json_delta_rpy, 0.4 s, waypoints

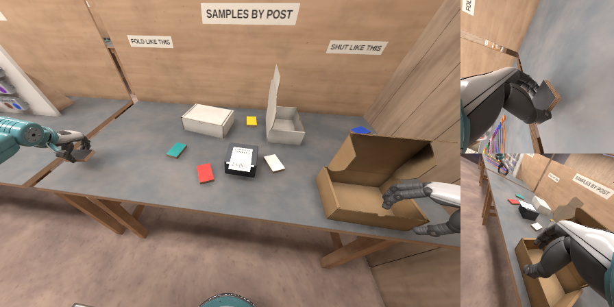R 388 -361 925, 0 25 -97, 71 68 18, 52, tips 15 13 124, 21 80 125, 4 80 125. L 527 664 843, -3 34 -94, -100 -8 0, 49, tips 15 -15 124, 21 -79 125, 4 -79 125. Base. Head 8 45. Camera 187 11 1274, 70 10 -71, 14 -99 0

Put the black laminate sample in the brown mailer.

{"right": {"position": {"x": 0.2, "y": 0.0, "z": -0.3}, "thumb": {"thumb_x": -0.1, "thumb_y": 0.1, "thumb_z": 0.0}, "index": {"index_x": 0.0, "index_y": 0.2, "index_z": 0.0}, "middle": {"middle_x": 0.1, "middle_y": -0.3, "middle_z": 0.0}}, "left": {"position": {"x": -19.6, "y": -19.1, "z": 84.3}, "rotation": {"roll": -0.1, "pitch": 0.0, "yaw": 0.0}, "grip": 0.36, "thumb": {"thumb_x": 2.5, "thumb_y": -30.7, "thumb_z": -7.5}, "index": {"index_x": -0.7, "index_y": 21.5, "index_z": -4.5}, "middle": {"middle_x": 0.1, "middle_y": 10.8, "middle_z": -2.2}}, "base": {"forward": 0.0, "left": -0.1, "turn_left": 0.0}}
